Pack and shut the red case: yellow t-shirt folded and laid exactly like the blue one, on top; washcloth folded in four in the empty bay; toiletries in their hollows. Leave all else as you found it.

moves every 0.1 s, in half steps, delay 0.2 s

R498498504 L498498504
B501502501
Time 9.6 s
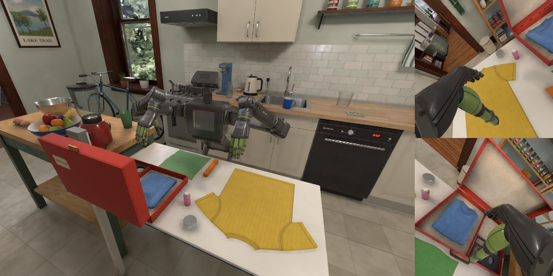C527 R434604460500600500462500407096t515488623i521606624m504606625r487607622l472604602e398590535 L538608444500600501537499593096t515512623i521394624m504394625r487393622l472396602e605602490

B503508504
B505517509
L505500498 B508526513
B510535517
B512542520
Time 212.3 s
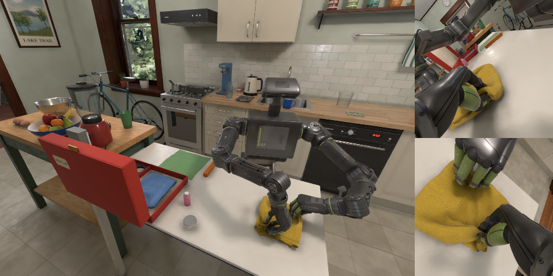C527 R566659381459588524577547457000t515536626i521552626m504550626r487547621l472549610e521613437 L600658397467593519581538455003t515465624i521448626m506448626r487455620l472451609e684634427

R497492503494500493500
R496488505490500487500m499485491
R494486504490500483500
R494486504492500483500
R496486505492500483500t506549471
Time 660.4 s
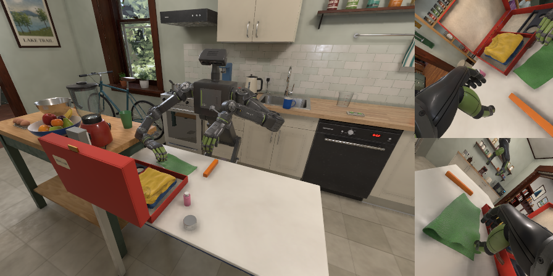C527 R435657494532587463572452450046t515516624i521577626m504578626r488578622l472579609e403618595 L510615462500600500573500568060t515491624i521416625m504416626r487416622l472413609e597593495

R501474503t500506499i500497499m500498499
R502476505501500503500t501516497i500491499m500494499e488482501
R501488513509500508500t499494501i500501500m500499500
R499500522520502515500i500502501
R501506527524502519500m500501501
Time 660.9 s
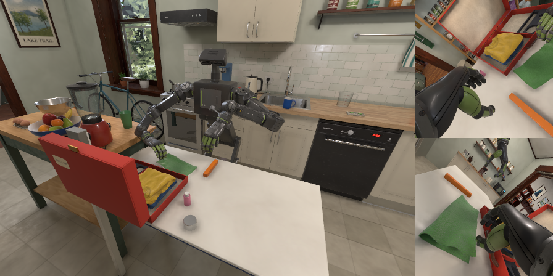C527 R435653494531588464573454449026t516530623i521569625m504573625r488574622l472576609e401616596 L510615462500600500573500568060t515491624i521416625m504416626r487416622l472413609e597593495

R501506529524502519500
R501506529524502519500
R501508529524502519500
R499508528524502519500
R500508526523502517500
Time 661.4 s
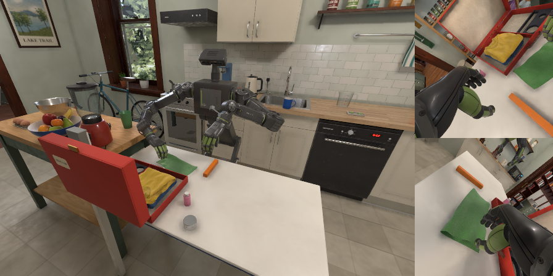C527 R434655502513598484578480441037t515521624i521573626m504573625r488574622l472576609e397607596 L510615462500600500573500568060t515491624i521416625m504416626r487416622l472413609e597593495

R501502518515502511500
R501498507
hold
hold
R502498501
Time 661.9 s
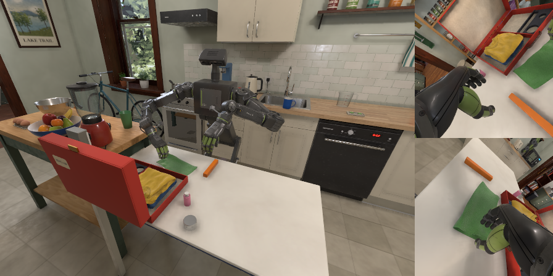C527 R433657507503600497578496438037t515521624i521573626m504573625r488574622l472576609e396603594 L510615461500600500573500568060t515491624i521416625m504416626r487416622l472413609e597593495

hold
hold
R502498501
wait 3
R501504503
R501510503
R501512503
R500512504
